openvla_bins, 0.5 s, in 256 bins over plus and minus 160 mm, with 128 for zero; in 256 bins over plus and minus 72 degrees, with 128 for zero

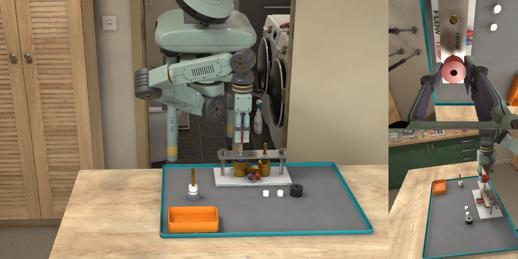R 152 16 1833, 1 92 38, 3 38 -92, 37. Base. Camera 879, 0 -92 -38

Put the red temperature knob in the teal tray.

141 180 83 128 128 128 60 128 128 128
